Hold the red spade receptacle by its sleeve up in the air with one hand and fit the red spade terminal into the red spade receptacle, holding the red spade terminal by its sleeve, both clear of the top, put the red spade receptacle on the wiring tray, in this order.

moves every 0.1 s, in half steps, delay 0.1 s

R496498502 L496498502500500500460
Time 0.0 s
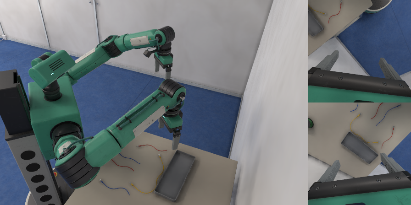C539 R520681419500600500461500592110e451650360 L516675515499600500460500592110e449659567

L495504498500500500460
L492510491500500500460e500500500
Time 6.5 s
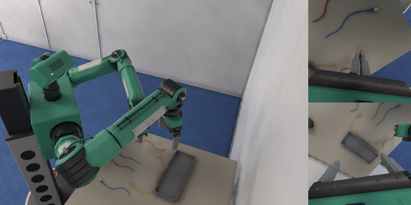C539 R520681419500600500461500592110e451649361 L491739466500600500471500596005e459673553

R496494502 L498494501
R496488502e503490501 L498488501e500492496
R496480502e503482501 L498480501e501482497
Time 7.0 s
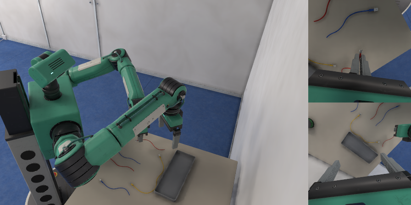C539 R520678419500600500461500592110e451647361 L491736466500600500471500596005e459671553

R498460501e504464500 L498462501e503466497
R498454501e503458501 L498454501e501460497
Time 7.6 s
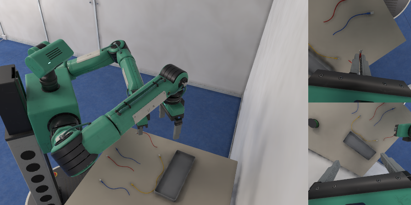C539 R520665419500600500461500592110e451635361 L491723466500600500471500596005e459659553

R496458502e503462501 L498458501e503464497
R498460501e504462498 L496460502e503464497
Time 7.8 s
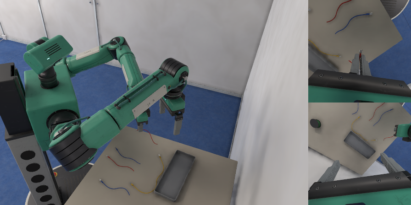C539 R520660419500600500461500592110e451630361 L491718466500600500471500596005e458654553

R496456502e503458501 L496456502e501460497
R496456502e503458501 L496456502e501460497
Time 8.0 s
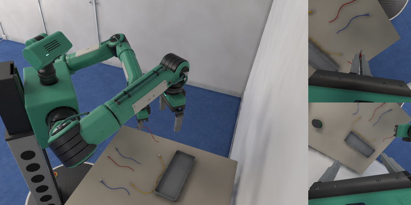C539 R520656419500600500461500592110e451626361 L491714466500600500471500596005e459650553

R496458500e503460501 L498458501e503462497
R498456501e504458500 L498456501e502462495
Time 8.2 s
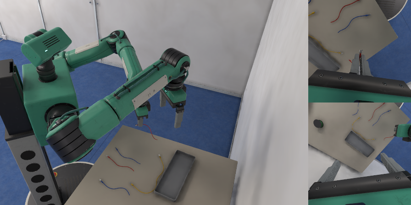C539 R520651419500600500461500592110e451621361 L491710466500600500471500596005e458645553

R496456502e504460500 L497458499e502462495
R496452502e503458501 L496454500e500458496
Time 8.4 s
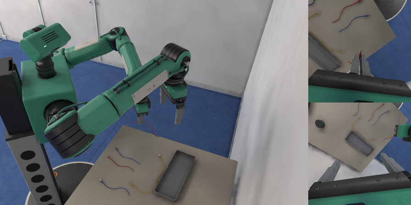C539 R520647419500600500461500592110e451617361 L491705466500600500471500596005e459641553

R496456502e503458501 L496456502e501460497
R496456502e503458501 L496456502e501460497
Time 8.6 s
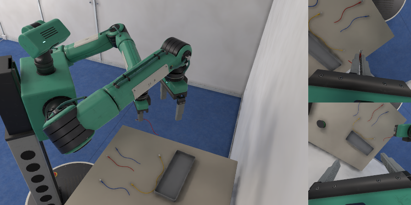C539 R520643419499600500461500592110e451612361 L491701466500600500471500596005e458636553

R496458502e504460500 L496458502e503462497
R496454502e503458501 L496454502e501460497
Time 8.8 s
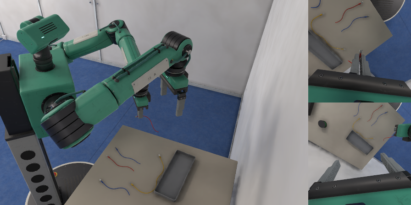C539 R520639419500600500461500592110e451608361 L491697466500600500471500596005e458632553

R496454502e503458501 L498454501e501460497
R496454502e503458501 L498456501e503460497
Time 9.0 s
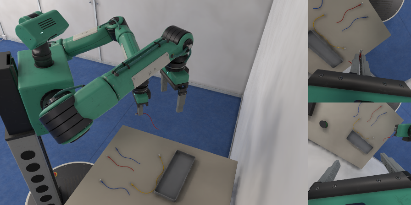C539 R520634419499600500461500592110e451604361 L491692466500600500471500596005e458627553

R496458502e504458500 L496458502e503462497
R496456502e503456501 L496456502e501460497
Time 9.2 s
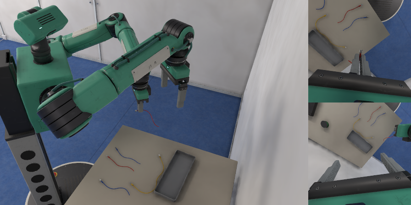C539 R520629419500600500461500592110e451599361 L491687466500600500471500596005e459623553

R496456502e503458501 L496456502e501460497
R496456502e504460500 L496458502e501462497
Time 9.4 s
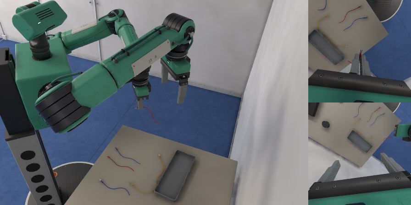C539 R520626419499600500461500592110e451594361 L491684466500600500471500596005e459618553

R496456502e504460500 L496456502e503460497
R496454502e503456501 L498454501e502460495
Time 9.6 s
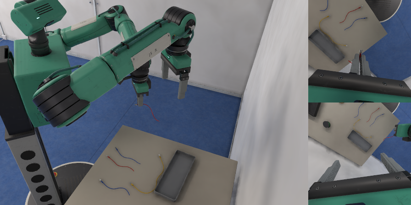C539 R520621419500600500461500592110e451590361 L491679466500600500471500596005e459614553

R496452502e503456501 L498452501e500458496
R496454500e503458501 L496454502e500460496
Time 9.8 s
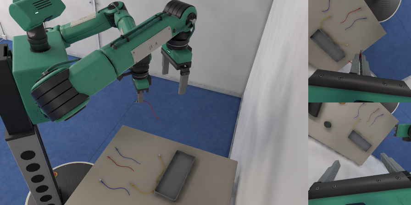C539 R520616419499600500461500592110e451585361 L491674466500600500471500596005e459609553

R496456500e503460501 L496456502e501462497
R496456502e503460501 L496458502e503462497
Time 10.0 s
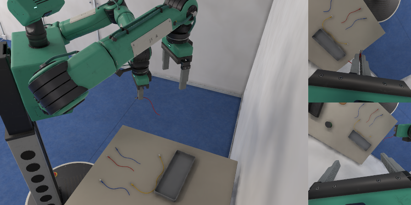C539 R520611419500600500461500592110e451581361 L491669466500600500471500596005e458605553

R496456502e505460502 L496458502e503462497
R496456502e504458500 L496456502e502460495
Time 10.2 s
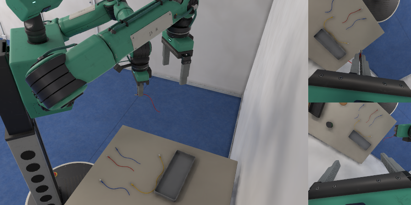C539 R520607419500600500461500592110e451577361 L491665466500600500471500596005e458600553

R496456502e504458500 L496456502e502460495
R496456502e503456501 L496456502e502460495
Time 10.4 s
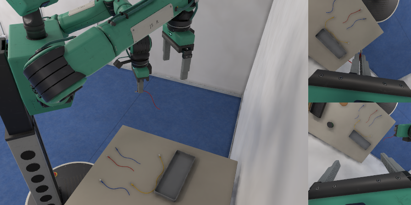C539 R520602419499600500461500592110e451572361 L491660466500600500471500596005e458596553

R496456502e503458503 L496456502e502460495
R496456502e503458503 L496456502e502462495
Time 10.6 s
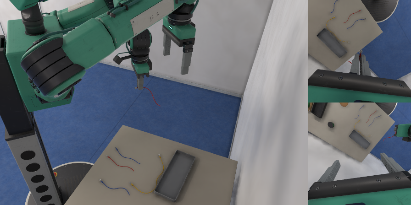C539 R520599419500600500461500592110e451568361 L491657466500600500471500596005e459591553

R496460502e504462500 L496462502e503464497
R496468502e506464498 L496468502e505468496
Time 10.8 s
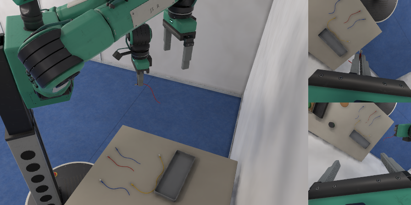C539 R520593419500600500461500592110e451563361 L491651466500600500471500596005e458587553

R496476502e506474498 L498476501e505476496
R496484502e504484500 L498484501e502486495
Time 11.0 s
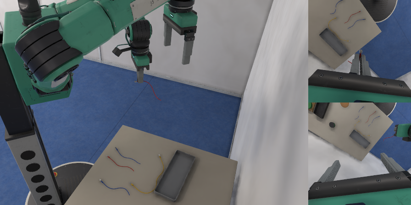C539 R520590419500600500461500592110e451559361 L491648466500600500471500596005e459583553

R496490502 Le500494496
L496494502
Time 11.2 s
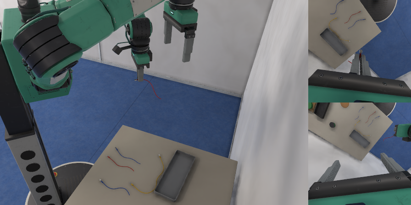C539 R520588419500600500461500592110e451557360 L491647466500600500471500596005e459581553

hold
hold
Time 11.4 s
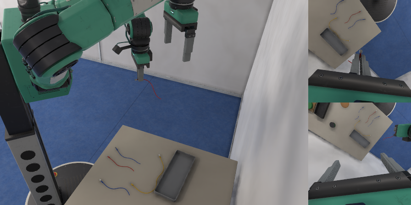C539 R520588419499600500461500592110e451557361 L491646466500600500471500596005e459581553

hold
R494504501500502500460 L496498502498498501500
R491516499500504500460 L496498502496496500500
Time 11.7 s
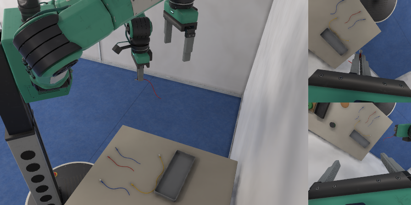C539 R520588419500600500461500592110e451557361 L491646466500600500471500596005e459581553

R487530501500506500460 L496498502493492499500
R485542500499508498460 L496498502490490498500
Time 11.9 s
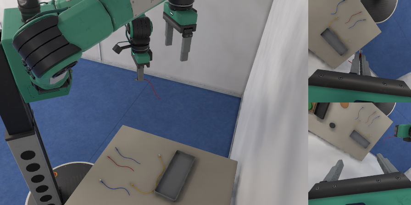C539 R520590418499600500462500593081e451558360 L491646466500600499470501595005e459581554

R480560498499510498460 L498500501486484497500
R475574498500514500474 L498500501483480496500
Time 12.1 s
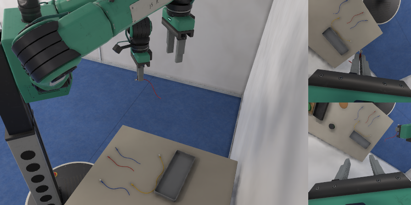C539 R519594418500600500465500594041e451560358 L491646466501600495466505594005e459581556

R473586498500516500500 L498498501481480497500
R471596497500518500500 L499498503481478497500
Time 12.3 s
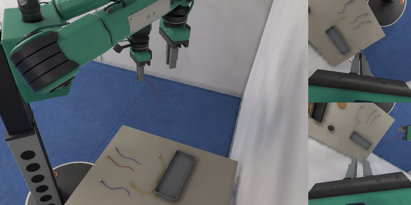C539 R517602418500600500469500595015e450564354 L491647465503599490460511591005e458582559

R471602497500520500500 L499500503481478497500
R468604496500520500500 L498500501481478497500
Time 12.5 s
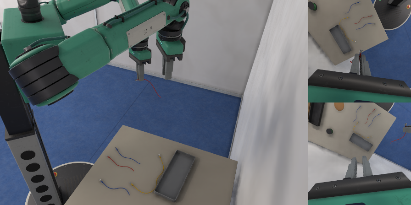C539 R514613418500600500475500597015e450569351 L491647466505598483453517587005e458582563

R468604496500520500500 L498498501480478498500
R470602495500520500500 L498498501480478498500
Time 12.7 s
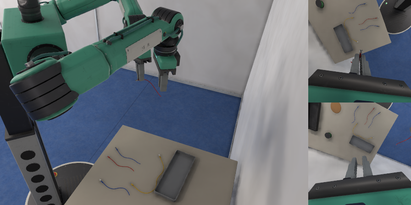C539 R511624417500600500483500599015e450576347 L492647466507597477446523581005e458583566

R471604497500520500500 L499498503480478498500
R469602498500518500500e497542482 L499498503478478499500
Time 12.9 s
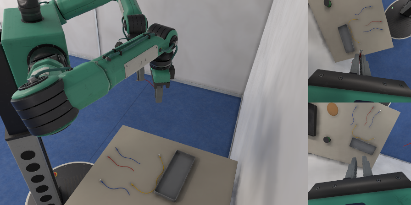C539 R508636416500600500490500600015e450582344 L492647465510595471440529574005e457584570

R468604496500518500500e493526488 L499498503478478500500
R468602496500520500500e495512493 L496498502477480503500
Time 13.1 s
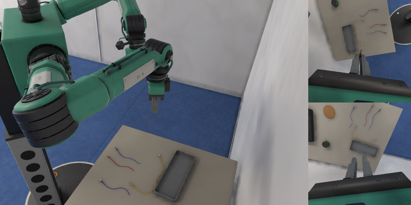C539 R505647416500600500497500600015e449587342 L492647466513593464434535567005e456585574

R468604496500520500500 L498498501477480503500
R471602497499518498500 L499498503477480503500
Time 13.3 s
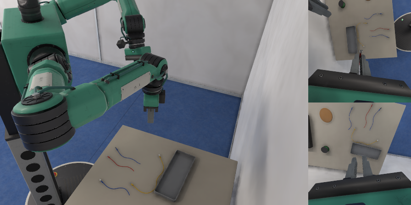C539 R502658416499600500504500600015e449589341 L492647466515590458429539559005e456586577

R470604495499520498500 L499498503477480503500
R471600497500520500500 L498498501477482503500
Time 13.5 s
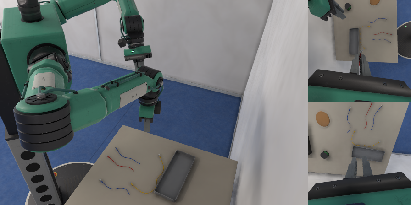C539 R499669415500600500511500599015e449589341 L492647466517586452424543550005e455587580

R471602497500520500500 L498498501478482505500
R469604498500520500500 L499496503476480506500e491512525
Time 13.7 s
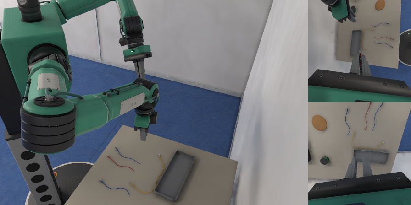C539 R497680415500600500518500598015e451591341 L493647466520582447421545541005e454589583

R467598503502520499500 L499496503476482506500
R463590511501518497500 L499496503476484506500
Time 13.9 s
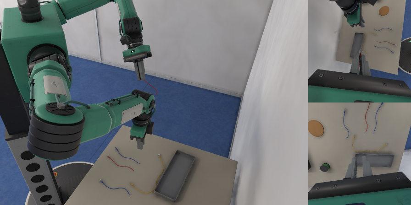C539 R494692414499600500526501597015e454596341 L493647466522578442417546531005e453590586

R460582524499520498500 L497498503476484506500
R457574536500520500500 L497498503475484508500
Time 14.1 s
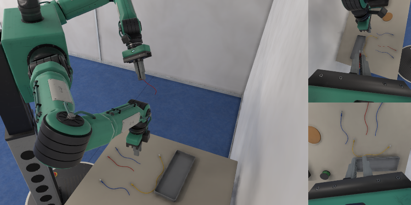C539 R490702415500600500532500595015e456603341 L493647466524574437414547522005e453592589

R454566550500520500500 L496496502475486508500
R447558560500522500500 L498496501475486508500
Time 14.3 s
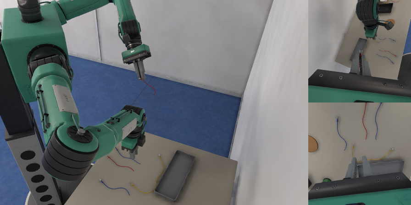C539 R487708418500600500538500593015e459613340 L493647466526570433413546515005e452594592

R444550572500522500500 L499496503475486508500
R443544576499520498500 L497498503476486510500
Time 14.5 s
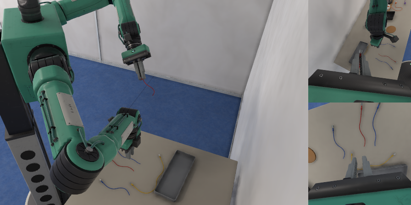C539 R481717425500600500546500589015e460628341 L493646466527563427410544504005e451597594

R445540576499520498500 L497496503476486510500
R452534566500518500500 L497496503477488508500
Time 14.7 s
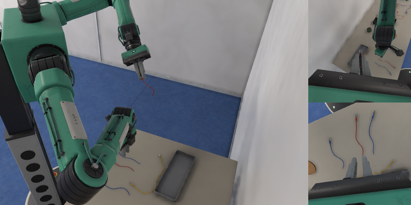C539 R475722433500600500553500585015e460644345 L493646466529558424409540496005e451601597

R460528554500514500500 L497496503481490506500e496538517
R468522542500510500500 L499498503484490504500
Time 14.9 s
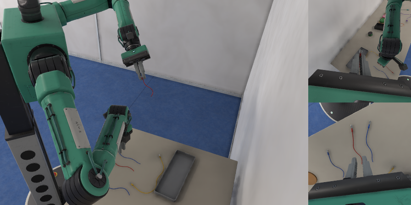C539 R470726440500600500559500581015e459658349 L493646467531552420408536488005e450605599

R477514527500508500500 L498498501489494505500
R484510518 L496500500493496503500
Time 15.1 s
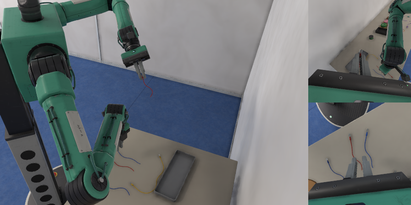C539 R467728444500600500561500579015e458665353 L494646467532549419407534484005e450609601

R491504510500502500500
L496498502
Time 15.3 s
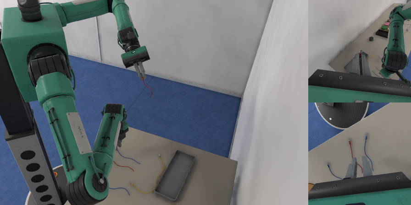C539 R465730447500600500563500577015e457669355 L494646467533546418407532480005e450611601

hold
hold
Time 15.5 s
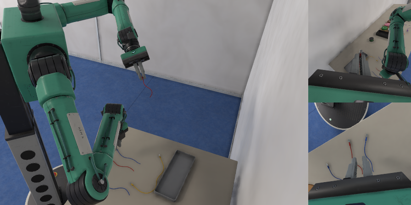C539 R465730447500600500564500577015e457669355 L494646467533546418407532480005e450612601

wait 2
R496496502
L496498500
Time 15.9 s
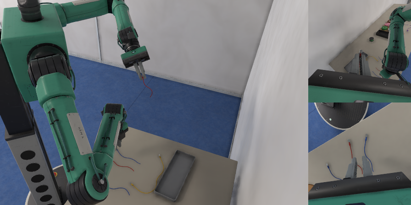C539 R465730447500600500564500577015e457669355 L494646467533546418407532480005e449612601

hold
hold
hold
